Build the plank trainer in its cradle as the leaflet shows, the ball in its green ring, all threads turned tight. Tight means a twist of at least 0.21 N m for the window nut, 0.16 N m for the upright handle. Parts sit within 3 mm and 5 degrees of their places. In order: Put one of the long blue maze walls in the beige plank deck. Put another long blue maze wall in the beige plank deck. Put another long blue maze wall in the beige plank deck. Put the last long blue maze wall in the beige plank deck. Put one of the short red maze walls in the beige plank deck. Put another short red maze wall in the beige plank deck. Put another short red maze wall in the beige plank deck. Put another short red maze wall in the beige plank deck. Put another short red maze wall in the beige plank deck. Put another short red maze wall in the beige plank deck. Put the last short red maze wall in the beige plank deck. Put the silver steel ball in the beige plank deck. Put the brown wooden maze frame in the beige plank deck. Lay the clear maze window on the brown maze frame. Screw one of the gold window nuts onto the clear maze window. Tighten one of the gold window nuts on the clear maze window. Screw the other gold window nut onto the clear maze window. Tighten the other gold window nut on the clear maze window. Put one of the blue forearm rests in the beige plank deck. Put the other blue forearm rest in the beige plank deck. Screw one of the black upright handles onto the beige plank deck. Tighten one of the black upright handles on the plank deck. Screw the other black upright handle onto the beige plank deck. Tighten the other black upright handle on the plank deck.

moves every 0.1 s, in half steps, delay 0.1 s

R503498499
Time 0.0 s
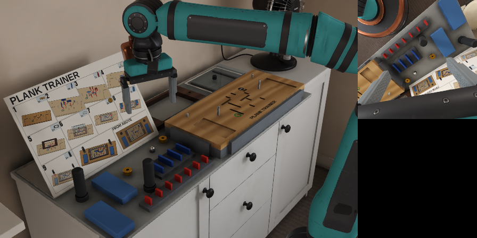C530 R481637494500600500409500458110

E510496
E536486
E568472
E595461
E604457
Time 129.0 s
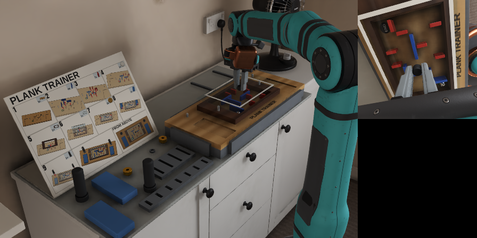C530 R551674591500600500575500434017

R502502499
R502506499
R502510499
R500510497
R500510497
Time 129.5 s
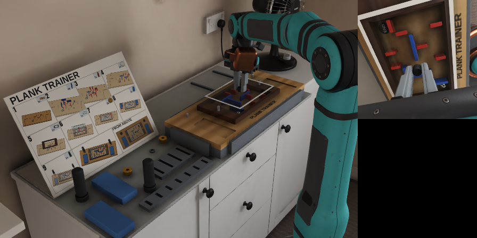C530 R551676591500600500575500434017

R500510497
R502510499
R502510499
R500510497
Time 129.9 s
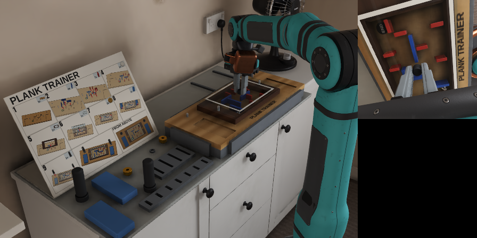C530 R552678591500600500575500434017

R500508497
hold
hold
R500500500500500500510
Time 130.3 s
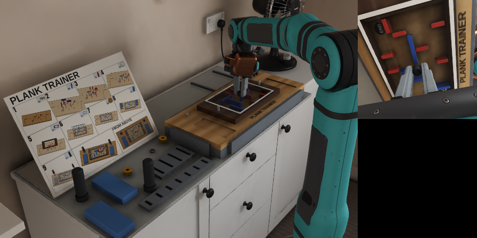C530 R552680591500600500575500434017

R500500500500500500509
hold
R500498497
R500492497
R496466495
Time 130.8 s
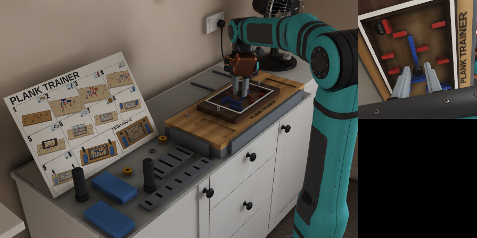C530 R552680591500600500575500434026

R488442492500504500500
R457440470502514499500
R426458449500526500500
R399484432500534500500
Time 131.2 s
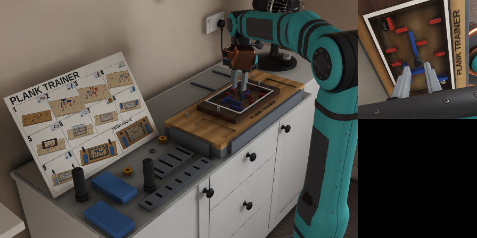C530 R547671588500600500572500431026

R391502428500536500500
R388512427500536500500
R388514426499536502514
R389514425499538502500
